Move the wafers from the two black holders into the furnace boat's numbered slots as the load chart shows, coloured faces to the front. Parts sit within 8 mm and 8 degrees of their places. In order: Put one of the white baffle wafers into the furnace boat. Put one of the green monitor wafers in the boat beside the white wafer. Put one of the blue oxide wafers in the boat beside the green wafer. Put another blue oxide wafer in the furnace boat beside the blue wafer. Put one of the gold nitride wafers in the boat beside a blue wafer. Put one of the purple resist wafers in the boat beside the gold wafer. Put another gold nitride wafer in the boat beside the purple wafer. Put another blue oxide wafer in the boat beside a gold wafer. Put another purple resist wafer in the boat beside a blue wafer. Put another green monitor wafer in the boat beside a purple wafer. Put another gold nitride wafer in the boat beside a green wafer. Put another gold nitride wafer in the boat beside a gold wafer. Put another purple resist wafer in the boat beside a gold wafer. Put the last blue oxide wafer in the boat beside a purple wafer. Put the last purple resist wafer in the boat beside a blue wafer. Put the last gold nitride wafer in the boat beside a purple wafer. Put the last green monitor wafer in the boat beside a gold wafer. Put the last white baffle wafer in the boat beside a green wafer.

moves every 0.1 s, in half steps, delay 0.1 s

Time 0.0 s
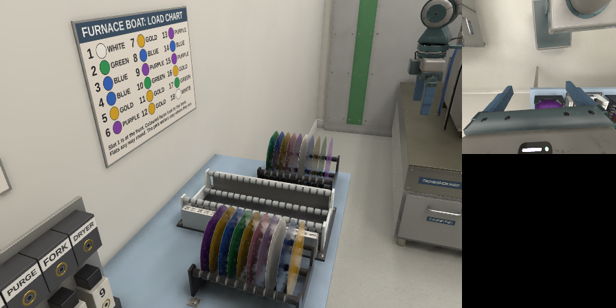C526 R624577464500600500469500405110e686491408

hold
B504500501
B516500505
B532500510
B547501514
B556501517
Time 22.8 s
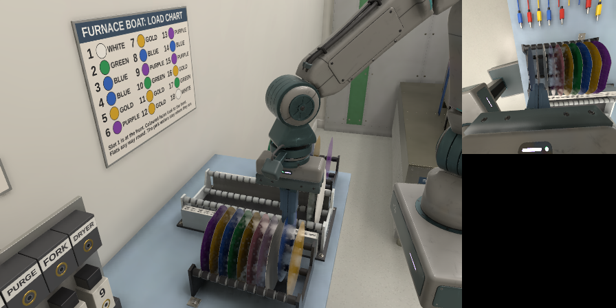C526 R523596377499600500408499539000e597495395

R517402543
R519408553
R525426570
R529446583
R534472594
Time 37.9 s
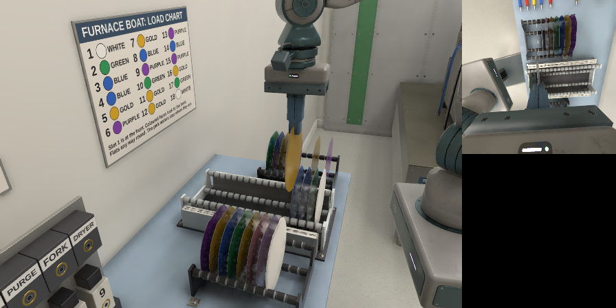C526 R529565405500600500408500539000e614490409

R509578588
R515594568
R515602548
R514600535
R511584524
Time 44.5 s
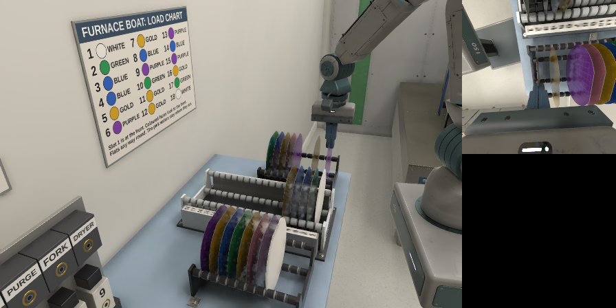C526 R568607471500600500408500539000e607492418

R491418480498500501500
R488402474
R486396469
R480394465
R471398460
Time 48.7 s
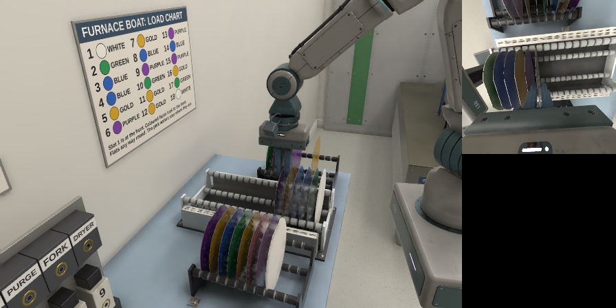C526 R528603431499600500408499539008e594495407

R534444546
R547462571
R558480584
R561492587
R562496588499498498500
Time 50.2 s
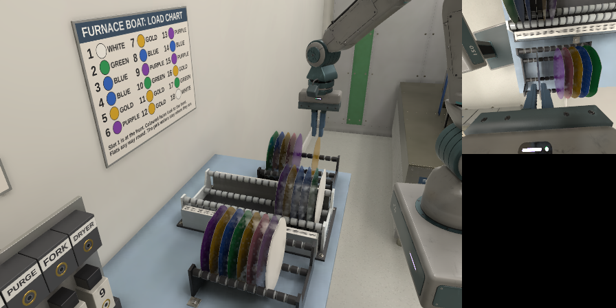C526 R560600475499600499408500538008e604492418

hold
R500500500
hold
R500512500
R500530500
R502542499
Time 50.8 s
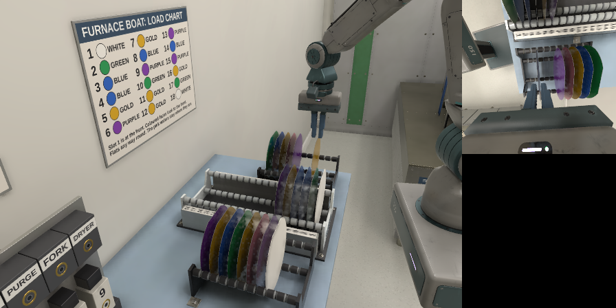C526 R559601475499600500408500538008e603492419

R502536499
R502522499
hold
R500502500
hold
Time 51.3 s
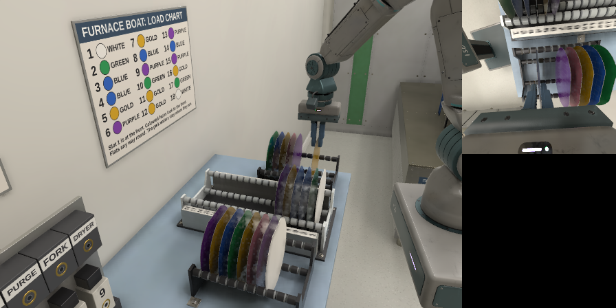C526 R559607475499600500408500538008e598494420

R500500500500500500492
hold
hold
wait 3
R499484498
R498466495
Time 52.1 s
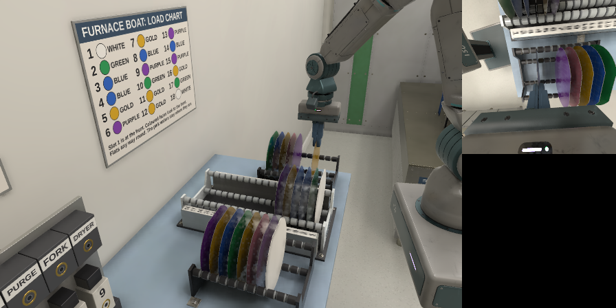C526 R559607475499600500408500539000e599494420

R494440487
R492420482
R488404474
R486398469
R482398464
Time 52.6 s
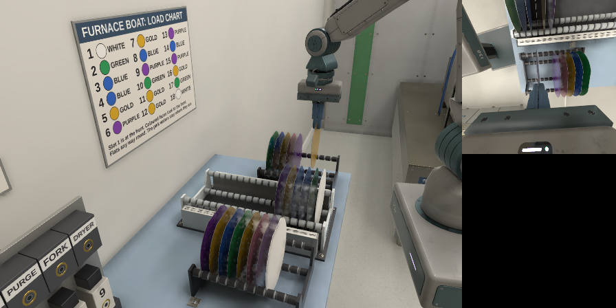C526 R558589470499600500408499539000e611491417

R474402461
R462412454
R449424446
R433448440
R422472434
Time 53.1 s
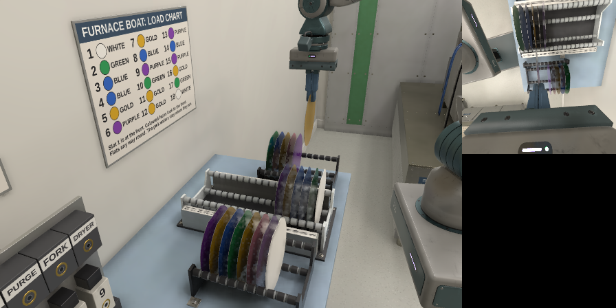C526 R549567459499600500408499539000e622489415

R417498432
R420518431
R430542433
R443562438
R460582446
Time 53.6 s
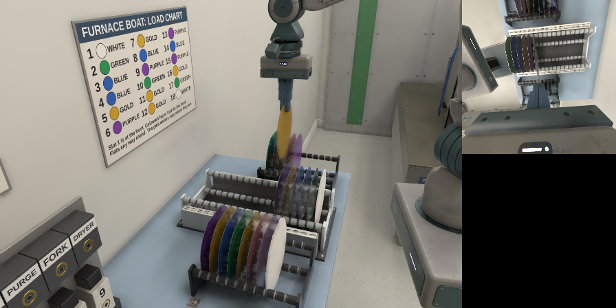C526 R530570442500600500408500539000e610491412

R475592454
R485596463
R489592472501500502500
R494578483e462512484
R499560492
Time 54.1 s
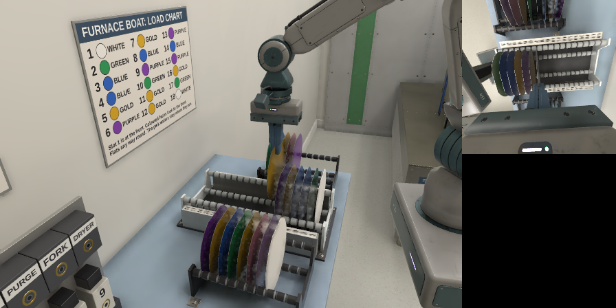C526 R524593432499600500408499539000e598493409

R501536497
R500518500
R500506500
hold
hold
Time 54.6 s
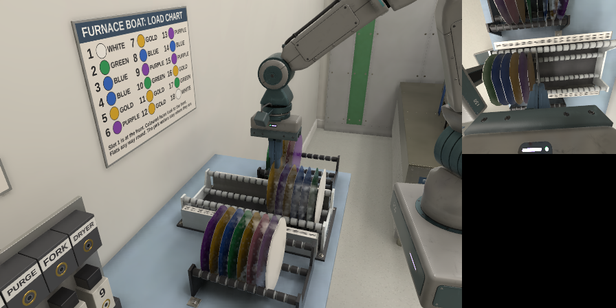C526 R524600431499600500408499539000e594495407

hold
R501516502
R501532502
R501536502
R501526502
hold
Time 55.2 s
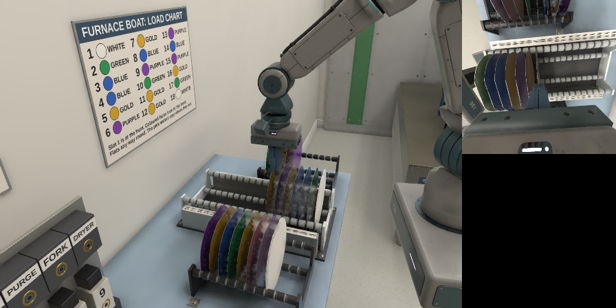C526 R524605432499600500408499539000e591496407

R500504500
hold
hold
R500504500500500500510
R500504500500500500509
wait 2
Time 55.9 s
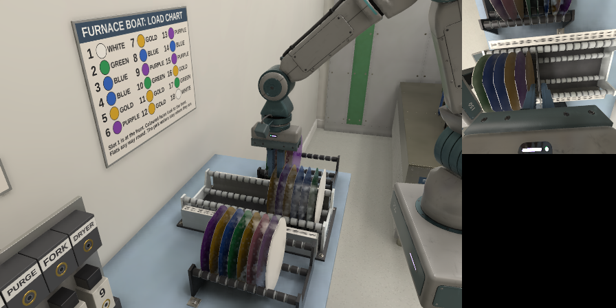C526 R524606432499600500408499539009e590496407

hold
hold
R500474500
R496448495
R485436476
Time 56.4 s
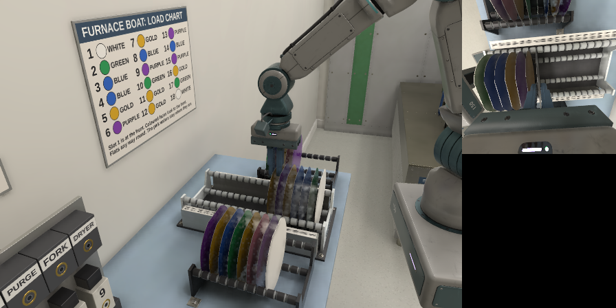C526 R524603432499600500408499539008e591496407

R471444451
R455464426
R450482413499500498500
R445496408
R445500408
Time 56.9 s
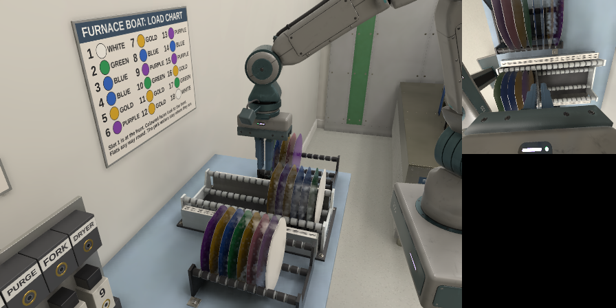C526 R515593416499600500408499539008e592496404

R445502408
R445506408
R447512412
R453516420
R463520438
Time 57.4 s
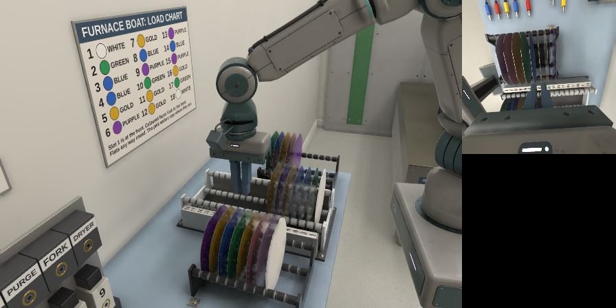C526 R501594394500600500408500539008e582501394

R474524457
R485522476
R494514492
R499504498
hold
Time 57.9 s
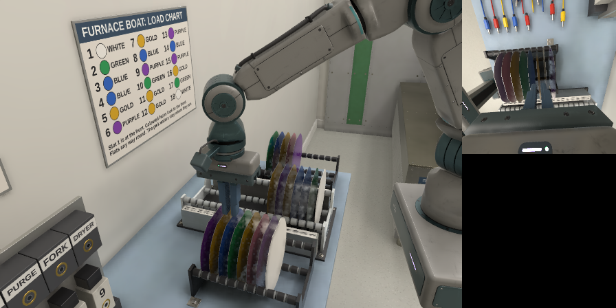C526 R496599385500600500408500539008e576506389

hold
R500522500
R500542500
R500546500
R500532500
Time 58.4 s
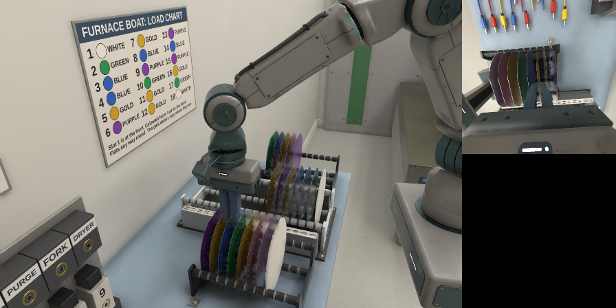C526 R496604385499600500408499539008e574507389

R502514499
hold
R500500500
R501500502500500500492
hold
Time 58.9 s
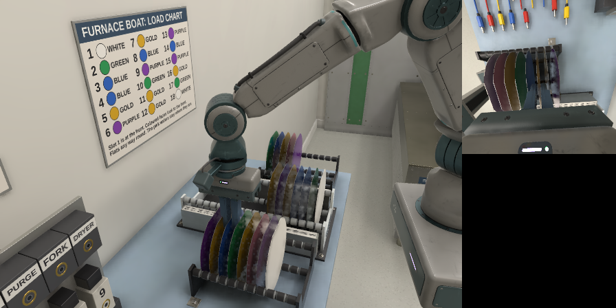C526 R496607385499600500408499539008e573508388

hold
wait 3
R501482502
R502462505
R507432515
R509412525
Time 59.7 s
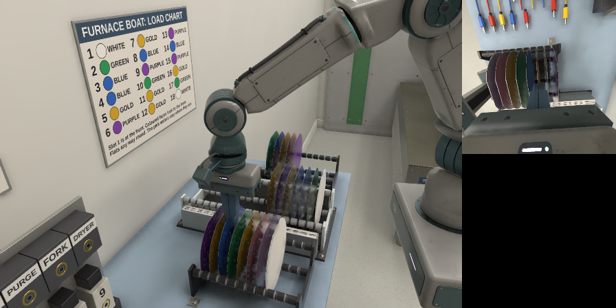C526 R496604386499600500408499539000e574507389

R513396534
R516392541499500498500
R524396553
R531408569
R543434586
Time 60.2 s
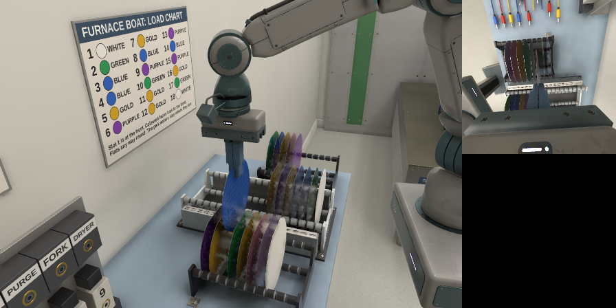C526 R500579395500600500408500539000e584500396

R551462598
R553496603502500499500
R552522601
R546552591
R537576582501500502500
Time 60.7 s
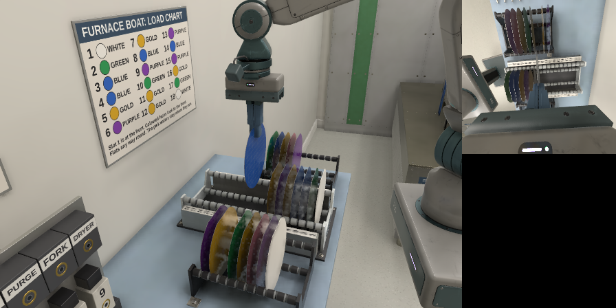C526 R512572418500600500408500539000e596494405

R528592562
R521594546
R512582526
R507566515
R502542505
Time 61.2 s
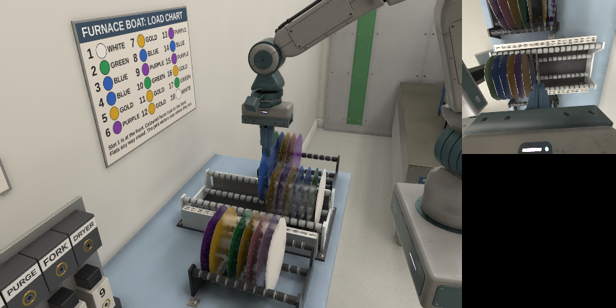C526 R519593433499600500408499539000e592495408

R501522502
hold
hold
hold
R500518500
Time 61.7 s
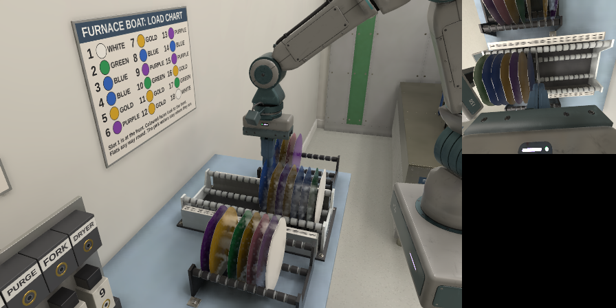C526 R519599433499600500408499539000e590496408

R501534502
R501536502
R500524500
R502512499
R500506500
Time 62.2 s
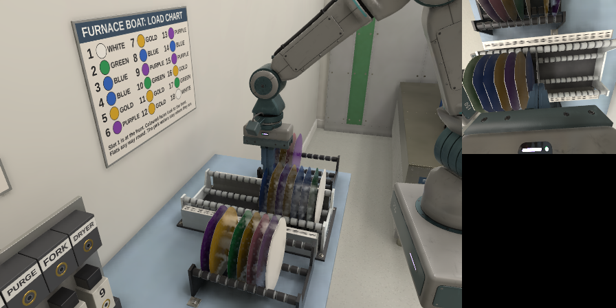C526 R519606433499600500408499539000e586498407

hold
hold
R500500500500500500510
R500500500500500500509
hold
hold
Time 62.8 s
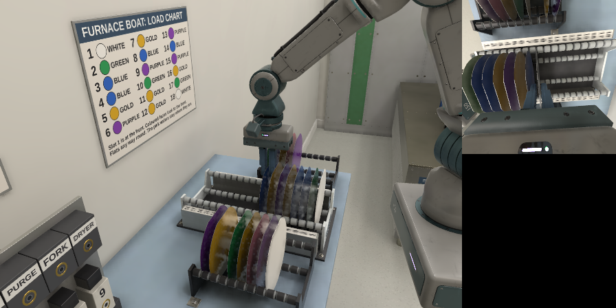C526 R519606433499600500408499539008e586498407

hold
hold
R500474500
R498448496
R497436469
R494444437
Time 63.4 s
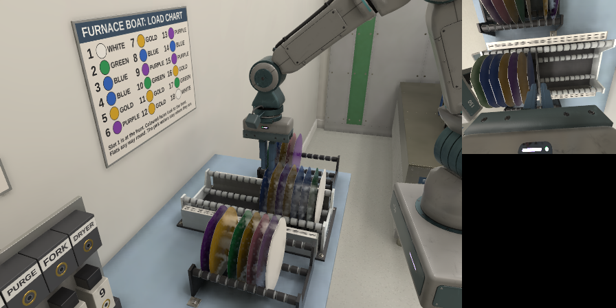C526 R519599433499600500408499539008e589497408

R489464408
R488482396
R489494389
R489498389500502500500
R489502389
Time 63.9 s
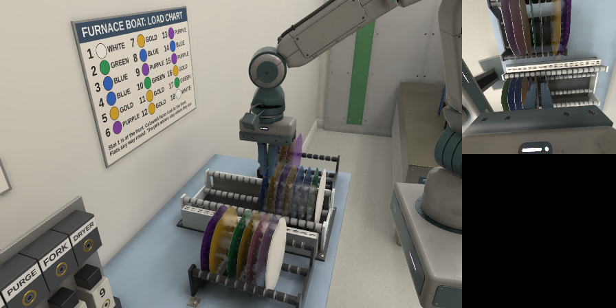C526 R517593409499600500408499539008e594495403

R490506390
R489512393499500498500
R491516403
R492522425
R496526447
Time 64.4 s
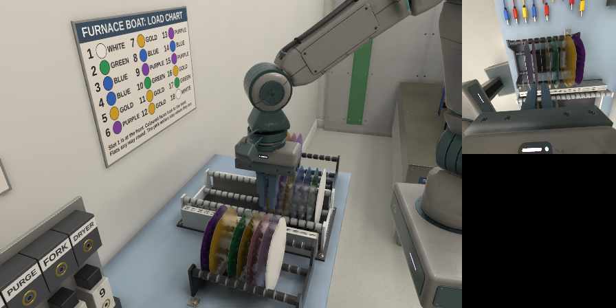C526 R514595383500600501408500539008e591497394

R498522472e490508478
R498514490
R500506500
hold
hold
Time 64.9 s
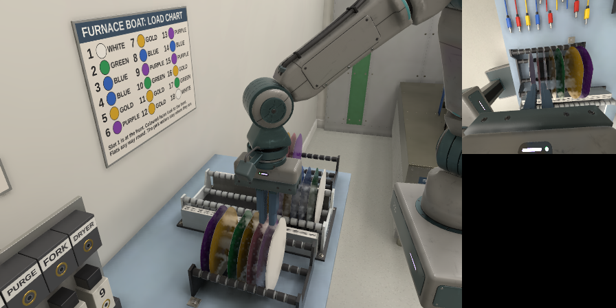C526 R514599378500600500408500540008e589499390

R500500500
hold
R501512502
R501530502
R502540504
R501536502
R501522502
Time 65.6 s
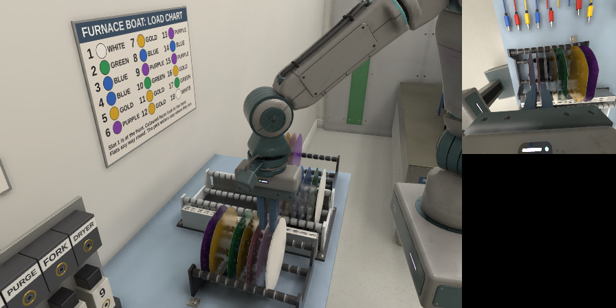C526 R514604378500600500408500539008e587500389

R501510502
hold
R500500500
R500500500500500500492
hold
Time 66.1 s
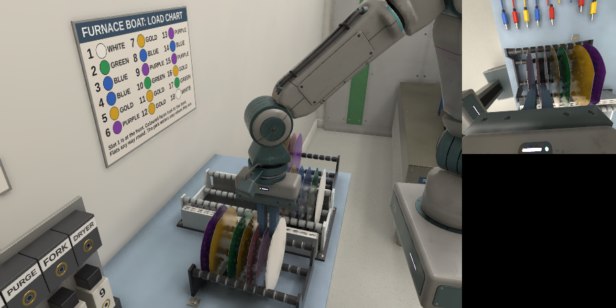C526 R514607378500600500408500539008e585501388

hold
hold
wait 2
R501484502
R502464505
R505436511
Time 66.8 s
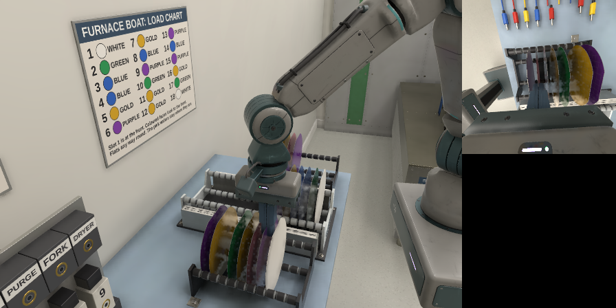C526 R514605378500600500408500539000e586501389

R508416518
R508400523
R511394530
R510392537
R507396545
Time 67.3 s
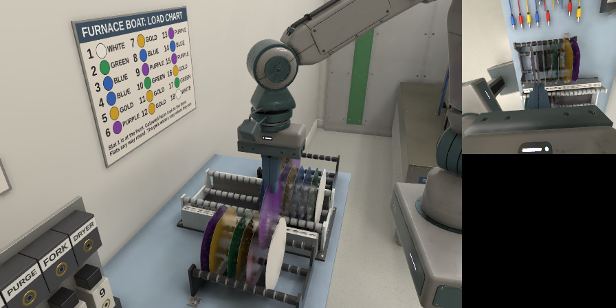C526 R516583384499600500408499540000e596495395

R501408561
R495424577
R486448594
R479472604500498500500
R477498609
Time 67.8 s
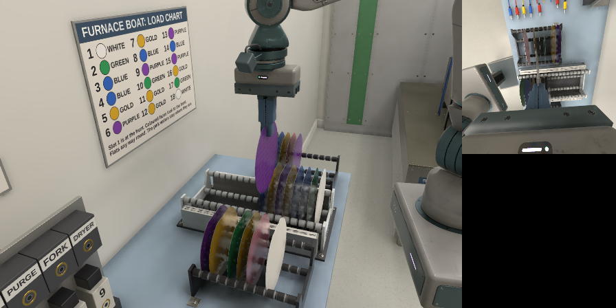C526 R515563403499600500408499540000e602493402

R479518608
R488544600
R496566589
R508586571
R514594555
